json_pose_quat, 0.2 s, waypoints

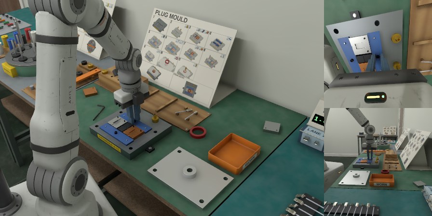R 382 234 50, 0 0 -100, 99 15 0, 15. Camera -23 -626 729, 43 71 -56, 84 -54 -4
{"arm": {"position": [0.382, 0.234, 0.050], "rotation": [0.001, -0.651, -0.759, 0.000], "gripper": 0.015}}

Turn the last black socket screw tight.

{"arm": {"rotation": [0.001, -0.456, -0.890, 0.000]}}
